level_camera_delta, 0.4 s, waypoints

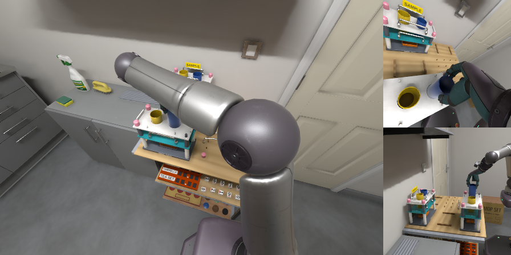R -74 397 459, -1 100 4, 83 -1 55, 49, tips 15 14 125, 24 79 126, 6 77 125, -10 41 64, -21 40 58. Base. Camera 1517, 0 75 66, 100 0 0

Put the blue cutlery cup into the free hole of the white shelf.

R500511500502501500496t500502500m500497500r500500499l501500499
